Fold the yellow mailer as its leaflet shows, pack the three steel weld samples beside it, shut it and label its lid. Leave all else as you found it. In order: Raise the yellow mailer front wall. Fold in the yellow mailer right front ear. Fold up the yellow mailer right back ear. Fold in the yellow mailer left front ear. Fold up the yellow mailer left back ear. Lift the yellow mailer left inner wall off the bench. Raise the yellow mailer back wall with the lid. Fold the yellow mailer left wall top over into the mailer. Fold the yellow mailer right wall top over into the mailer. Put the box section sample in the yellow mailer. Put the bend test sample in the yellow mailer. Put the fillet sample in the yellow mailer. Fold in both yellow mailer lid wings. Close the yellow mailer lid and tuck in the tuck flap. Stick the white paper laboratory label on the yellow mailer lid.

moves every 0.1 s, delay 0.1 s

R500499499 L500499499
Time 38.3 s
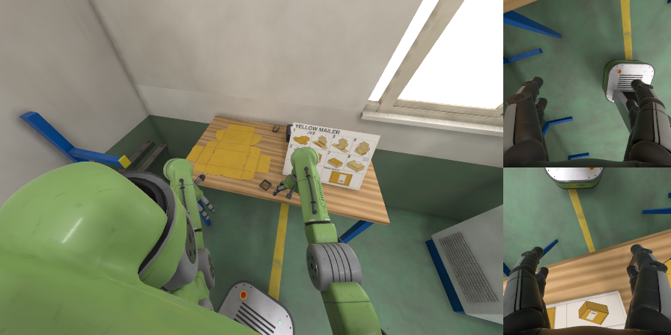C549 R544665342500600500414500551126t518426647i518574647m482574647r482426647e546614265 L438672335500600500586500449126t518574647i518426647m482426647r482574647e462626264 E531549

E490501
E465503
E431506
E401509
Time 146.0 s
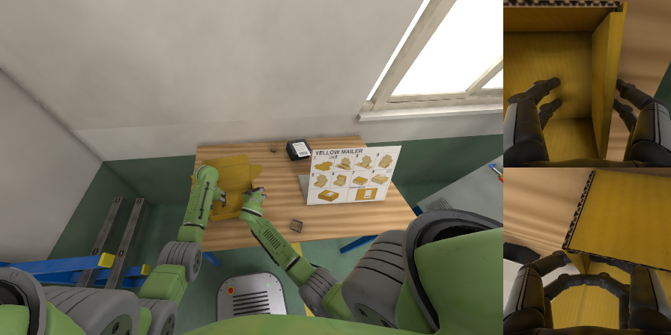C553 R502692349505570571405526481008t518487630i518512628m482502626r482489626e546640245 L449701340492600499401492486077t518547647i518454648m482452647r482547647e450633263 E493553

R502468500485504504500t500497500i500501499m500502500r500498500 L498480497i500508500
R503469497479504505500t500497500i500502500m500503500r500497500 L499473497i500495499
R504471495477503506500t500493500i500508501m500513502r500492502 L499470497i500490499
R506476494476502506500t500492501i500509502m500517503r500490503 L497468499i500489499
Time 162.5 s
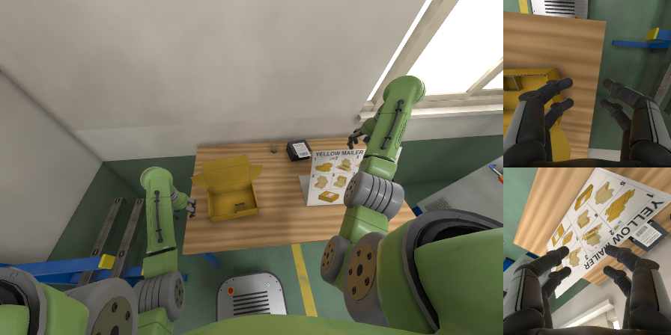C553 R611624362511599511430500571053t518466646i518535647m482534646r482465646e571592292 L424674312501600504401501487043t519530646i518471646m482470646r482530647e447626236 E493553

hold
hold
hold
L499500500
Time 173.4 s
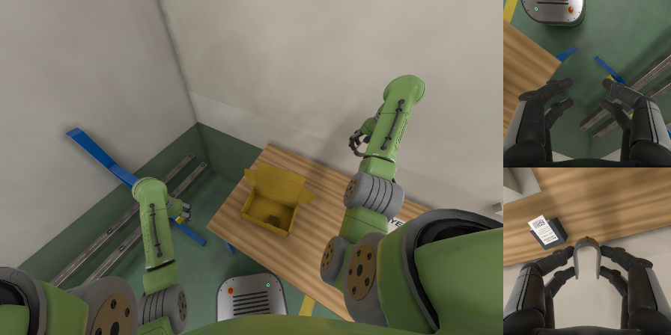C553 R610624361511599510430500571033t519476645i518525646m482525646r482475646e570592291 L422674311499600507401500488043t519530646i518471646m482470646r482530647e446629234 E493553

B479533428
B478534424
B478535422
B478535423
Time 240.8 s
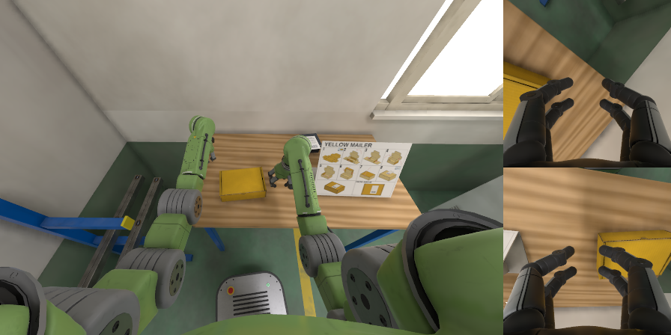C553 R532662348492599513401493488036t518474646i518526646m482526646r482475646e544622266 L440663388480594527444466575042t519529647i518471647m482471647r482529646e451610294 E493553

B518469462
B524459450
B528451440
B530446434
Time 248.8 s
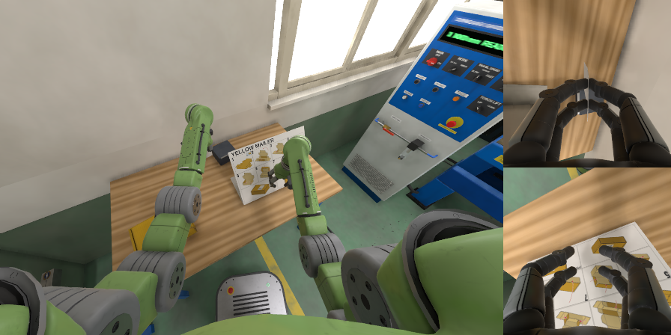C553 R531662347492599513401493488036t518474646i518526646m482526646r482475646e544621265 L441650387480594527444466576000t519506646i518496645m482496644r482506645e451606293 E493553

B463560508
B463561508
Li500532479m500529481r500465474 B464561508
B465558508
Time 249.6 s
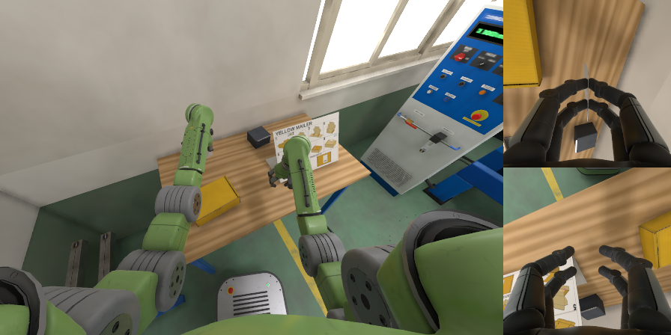C553 R532662348492599513401493488036t518474646i518526646m482526646r482475646e548621268 L442650387480594527444466576000t519506646i518496645m482496644r482506645e454606296 E493553

B482531504
B486523503
B491514502
hold
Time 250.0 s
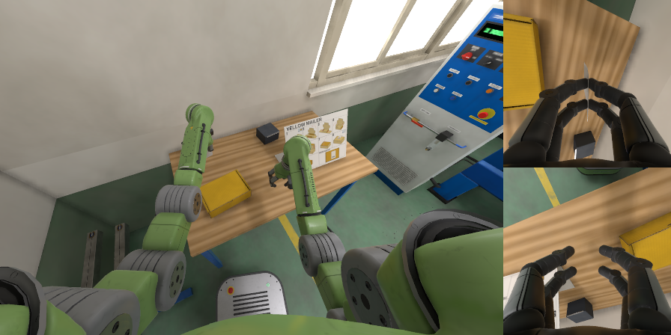C553 R532662348492599513401494488036t518474646i518526646m482526646r482475646e546622267 L442650388480594528444466576000t519506646i518496645m482496644r482506645e453606295 E493553

hold
hold
hold
hold
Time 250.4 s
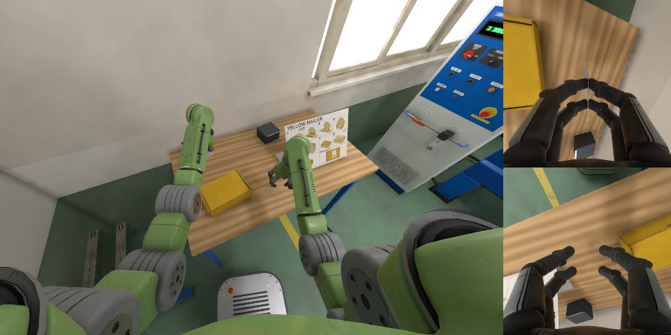C553 R531662348491599513401493488036t518474646i518526646m482526646r482475646e543621265 L441650387480594527445466576000t519506646i518496645m482496644r482506645e450606293 E493553

Lt500473482i499531480
hold
hold
hold
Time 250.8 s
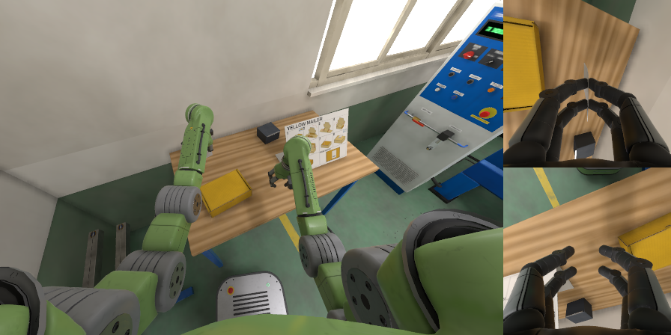C553 R531662348492599513401493488036t518474646i518526646m482526646r482475646e545621266 L441650387480594527444466576000t519505646i518496645m482496644r482506645e451606294 E493553

hold
R483501511499495499500 L513508484508501506500
R464501521497491497500 L525515468516501511500
R454500526496488497500 L531520459520502513500
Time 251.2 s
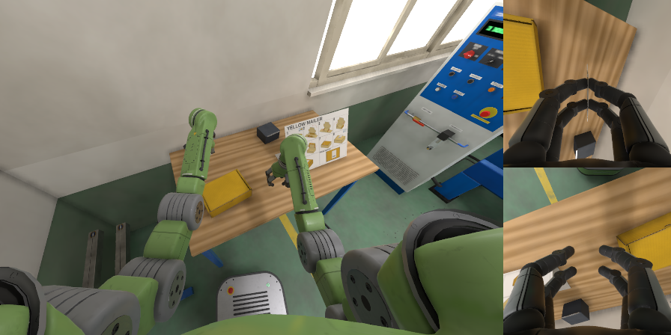C553 R524663352493599510402495482036t518474646i518526646m482526646r482475646e541620271 L446653381473589537448454572000t519505646i518496645m482496644r482506645e454616282 E493553

R452500527497488497500 L532519459521502514500
R452501528497488497500 L532521459521502515500
R452502529497488497500 L532521460521502515500
R452502529497487497500 L532521461521502514500
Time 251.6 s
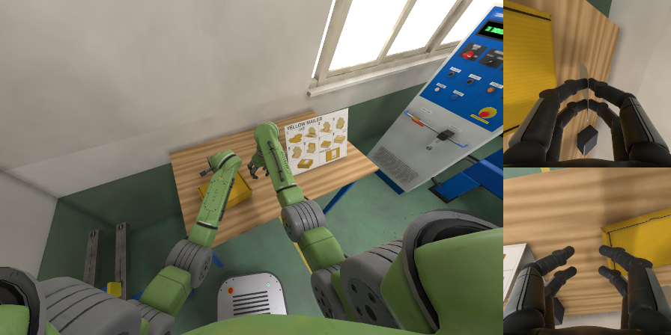C553 R505664364497600503406498465036t518474646i518526646m482526646r482475646e531613290 L459660366459567562462426555000t519505646i518496645m482496644r482506645e457632256 E493553

R453502529497487497500 L532521462521502514500m499529482r499464473
R456501526498489498500 L530520463520502513500
R459501524498490498500 L527518466518502512500
R468500518499492498500 L522513473515502510500
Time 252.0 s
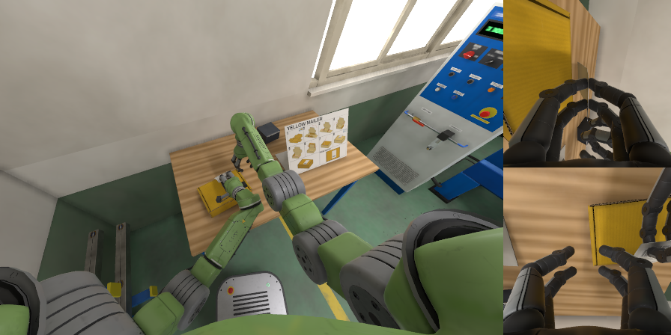C553 R487665375501600496413499451036t518474646i518526646m482526646r482475646e518600307 L471668351450539578479408533000t519505646i518496645m482496645r482506645e455639241 E493553

R484498509 L512507486
L504502495
R501499499501499501500
hold
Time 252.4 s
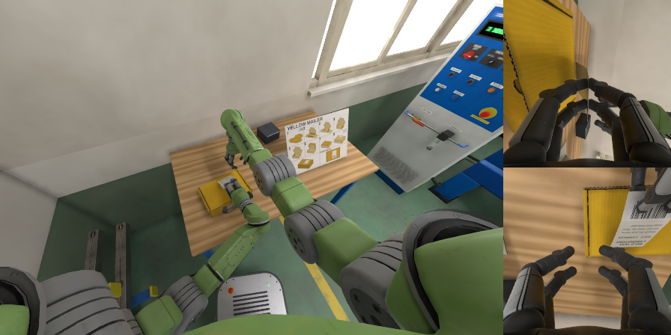C553 R483665378502600496415500447036t518474646i518526646m482526646r482475646e515596310 L474670348450531581483405526000t519505646i518496645m482496645r482506645e455640239 E493553

R501499499
hold
hold
hold
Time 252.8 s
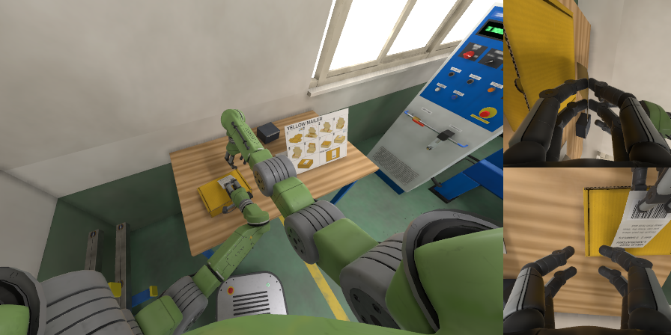C553 R483665378502600497415500447036t518474646i518526646m482526646r482475646e515596310 L474670348450531581483405527000t519505646i518496645m482496645r482506645e455640239 E493553

hold
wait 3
R501499498
Li499531481m499529482
hold
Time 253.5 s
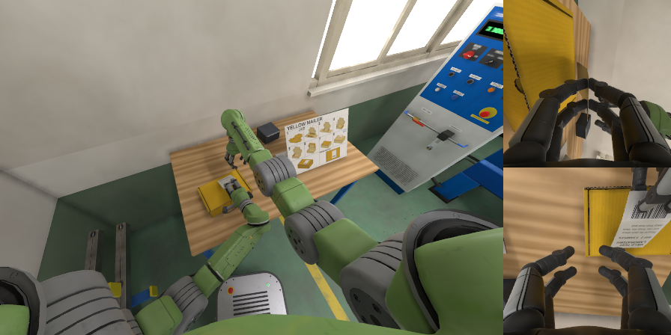C553 R483665378502600497415500447036t518474646i518526646m482526646r482475646e515597310 L474670348450531581483405527000t519505646i518496645m482496645r482506645e455640239 E493553

hold
L500508501497500498500
R498500496 L500517503494500496500
R485505484 L501518502492500495500
R471512471 L502513498491500494500
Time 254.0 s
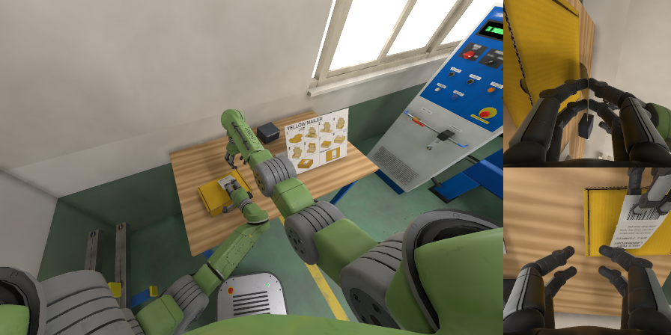C553 R482665377502600497415500447036t518474646i518526646m482526646r482475646e514598309 L474674349451537579480407532000t519505646i518496645m482496645r482506645e456640241 E493553

R464521465499500499500 L502510495490500493500
R466528468498501498500 L502509494489500493500
R474532475497501498500 L502508496488500493500
R484531484498500499500 L501507498489500493500
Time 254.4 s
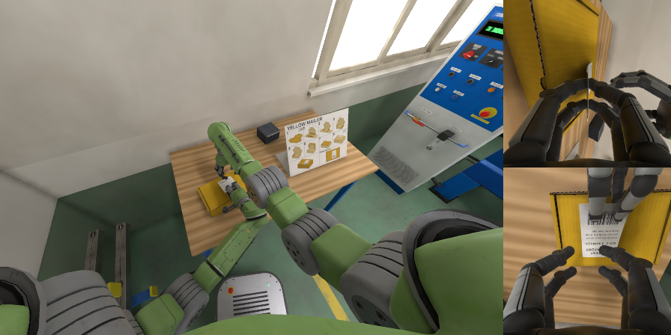C553 R468675365504600495415501447036t518474646i518526646m482526646r482475646e507601304 L475679347455553572472415545000t519505646i518496645m482496645r482506645e456639242 E493553

R494525492 L501504500493500495500
R500518496
R502512497500500501500
R503511495
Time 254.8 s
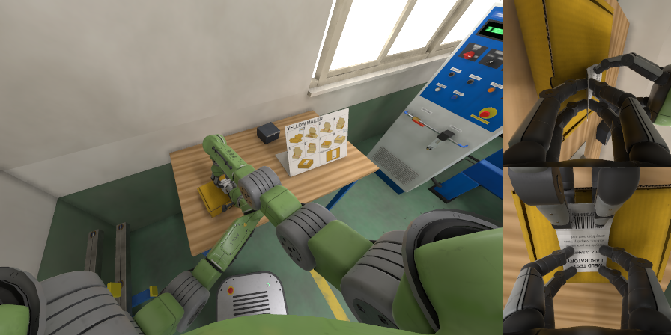C553 R465685362504600493415500447036t518474646i518526646m482525646r482475646e505602304 L475681347458561567467421552000t519505646i518496645m482496645r482506645e456638242 E493553

R504514494m500501501r500499501
R505516493 Lt500479487i499524487m499523487r500471481
Ri500501501 Lt500492496i500509496m500508496r500489494
R505516494m500502502r500499502 Lt500501500i500499500m500499500r500501500
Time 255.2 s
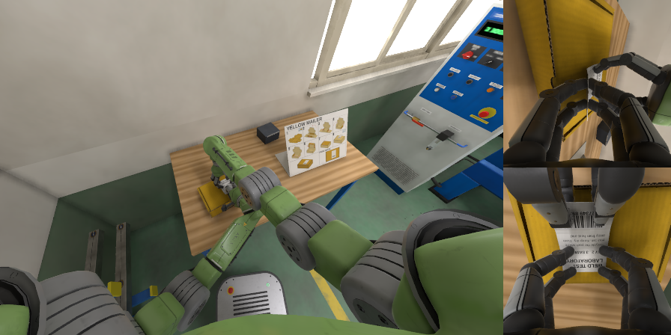C553 R465685363503600495415500447036t518474646i518525646m482525645r482474646e505603305 L474682348458561567467421552000t519506646i518495646m482496645r482506645e456639244 E493553

L501496500500500500500t500501500r500501500
L500496500t500502500i500498500m500499500r500502500
R505516494 L500496501t500502500i500499499m500499500r500502500
L500497500500501500500t500506500i500495499m500495500r500506500
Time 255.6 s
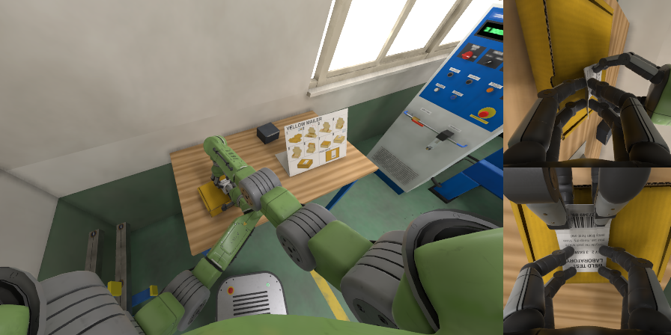C553 R465685363503600495415500447036t518474646i518526646m482525646r482474646e505603305 L474681348458562567467421552000t519507646i518492647m482493646r482508646e456638244 E493553

Rm500503503r500499503 L500498499500507500500t500506500i500494499m500493500r500506500
L500499497500513500500i500495498
Ri500501501r500498503 L500499496500515500500
L500500495500514501500t500501501r500501501
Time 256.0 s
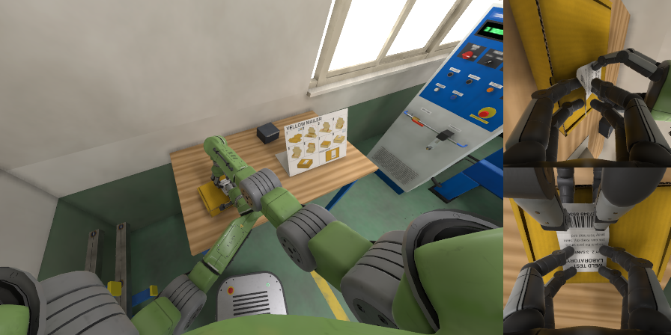C553 R464685363502600496415500447036t518474646i518526646m482526646r482475646e505604305 L475681348465562571472421555013t519513646i518484647m482487646r482514646e453639241 E493553

L502500494500510501500m500499501
L504499492
Ri500502501m500504503r500497503 L506498490500499500500
L508497487499496500500i500502498
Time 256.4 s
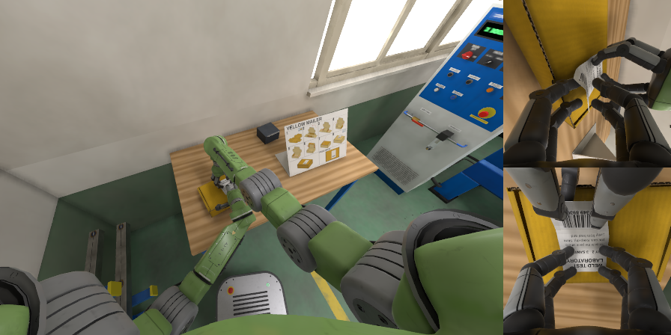C553 R465685363503600495415500447036t518474646i518526646m482525646r482475646e505604305 L476681346475561575481421558015t519515647i518483647m482485647r482515647e449639235 E493553

L511495483499493500500
L511493481499491500500i500500499
Ri500500501r500495502 L507495490500494500500i500500501
Ri500499499m500505502
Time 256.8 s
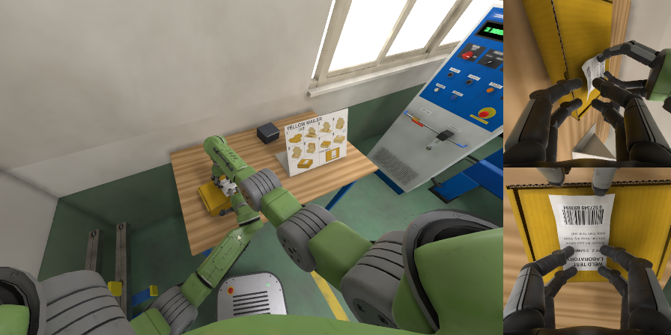C553 R464685363502600496415500447037t518474646i518527647m482525647r482475647e505604305 L480679340470561573476421557014t519515647i518485645m482485647r482515647e450639235 E493553

Rm500506502r500495502
hold
Rr500495503
Rm500506503r500494503
Rm500507503
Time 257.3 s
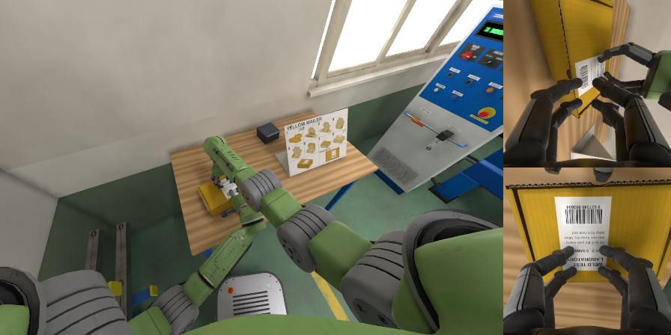C553 R464685363502600496415500447036t518474646i518526646m482525646r482475646e505604305 L480678339468561572475421556014t519515647i518485646m482485647r482515647e450638236 E493553

hold
Rr500493503
hold
Rm500508503
Rr500492503
L500501502
L500502504
Rm500509503
Rr500491503
L499501501
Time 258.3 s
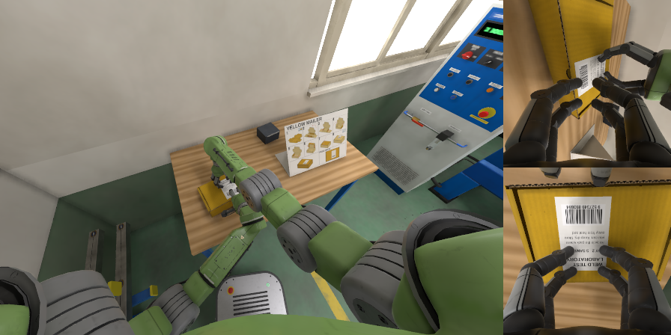C553 R464685363502600496415500447036t518474646i518526646m482525646r482475646e505604305 L480679340468561572475421556014t519515647i518485646m482485647r482515647e450639236 E493553

Rm500510503
Rr500490503 L497501500500499500500
R505514495498500499500 L483499492498494499500
R504510498500500500500 L465497482496488498500
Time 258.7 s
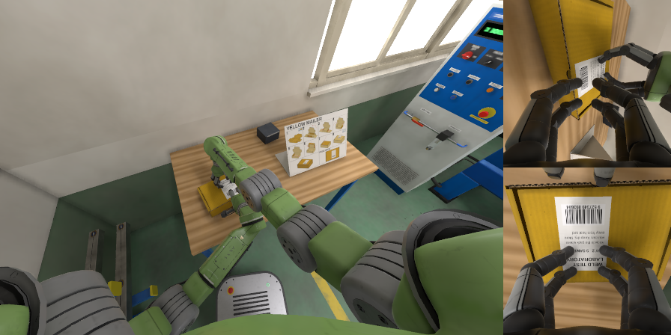C553 R464685363502600497415500447036t518474646i518526646m482525646r482475646e506605304 L477679338466562571473422556014t519515647i518485646m482485647r482515647e449638235 E493553

R503508499500500500500r500489503 L453494482493489496500
R502507500m500510503 L449492488490493494500t500502500i500499501m500499500r500501500
R503507498m500510503r500489503 L447490497486497492500t500507500i500493501m500493500r500507500
R506507494 L446489503484499491500t500513500i500488500m500488500r500513500
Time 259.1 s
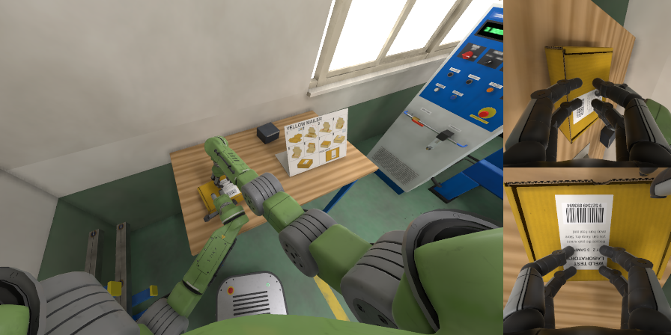C553 R465685364501600499415500447036t518474646i518526646m482527647r482474647e507606303 L457676332465574557460433563018t519517647i518484647m482484647r482516647e446636228 E493553

R509507488 L447484506483499490500t500516500i500483500m500483500r500517500
R512507483 L449479505482499490500t500517500i500482500m500482500r500518500
R514508480m500505501r500494501 L451474505482499489500i500487500
R515508479m500502500r500497500e511520484 L454472504483500489500t500506499
